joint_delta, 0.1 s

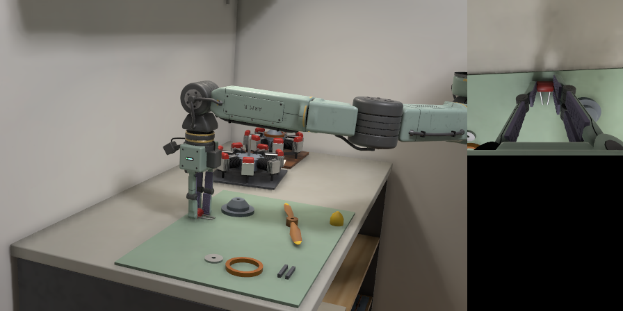R joints -64 93 89 66 87 92 0, 775 329 26, 0 0 -100, -4 -100 0, 29. Torso joints 618. Base. Camera 262 1408 442, 36 -90 -24, -92 -38 5

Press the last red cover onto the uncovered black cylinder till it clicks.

R501509494500494509504488 B500500500
